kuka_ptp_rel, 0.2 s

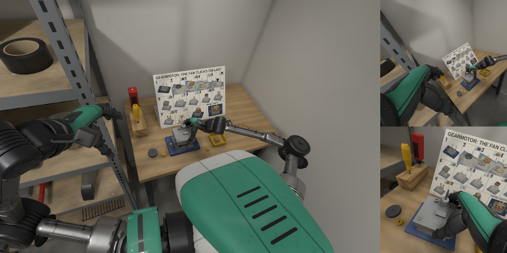R joints 94 48 -82 118 61 -60 77, 512 -15 94, -3 41 -91, 99 11 2, 82, tips 15 0 126, 21 96 125, 4 97 126, -13 97 122, -27 93 108. L joints 120 71 -28 112 115 -110 52, 276 253 458, 14 -36 -92, -96 17 -21, 90, tips 15 6 124, 21 -99 125, 4 -100 125, -12 -100 122, -28 -100 105. Torso joints 214. Base. Camera -24 163 850, 60 -21 -77, -21 -97 11

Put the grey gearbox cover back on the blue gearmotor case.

R: PTP_REL {A1 -0.75, A2 -0.08, A3 -0.37, A4 -0.10, A5 -0.99, A6 0.55, A7 0.23}
R: GRIP(66.6)
L: GRIP(90.3)
